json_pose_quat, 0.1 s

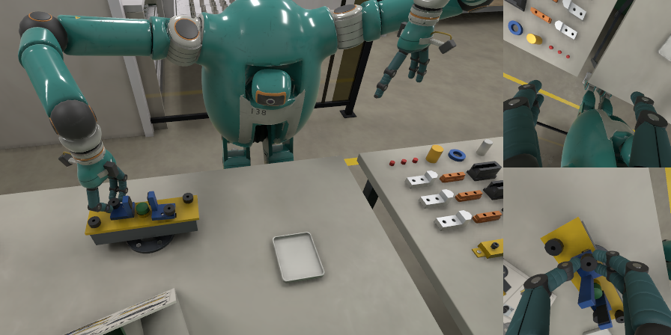R 398 -445 965, 0 0 -100, -91 42 0, 17, tips 0 -17 145, 12 16 146, -12 18 146. L 300 270 1152, 1 0 -100, 42 -91 1, 126, tips 0 75 145, 12 -74 147, -12 -74 147. Base. Camera 918 -227 1548, -70 15 -70, 19 98 2
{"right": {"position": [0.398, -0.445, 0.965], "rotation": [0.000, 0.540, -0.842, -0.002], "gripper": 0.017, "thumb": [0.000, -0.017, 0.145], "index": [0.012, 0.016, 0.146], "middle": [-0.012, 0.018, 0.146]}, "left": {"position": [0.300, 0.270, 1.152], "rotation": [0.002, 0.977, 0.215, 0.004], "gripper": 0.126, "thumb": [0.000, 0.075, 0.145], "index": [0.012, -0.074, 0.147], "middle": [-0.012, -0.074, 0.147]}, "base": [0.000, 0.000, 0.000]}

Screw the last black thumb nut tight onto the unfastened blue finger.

{"right": {"position": [0.398, -0.446, 0.966], "rotation": [0.003, 0.365, -0.931, 0.000], "gripper": 0.002, "thumb": [0.000, -0.008, 0.142], "index": [0.012, 0.009, 0.144], "middle": [-0.012, 0.008, 0.144]}}
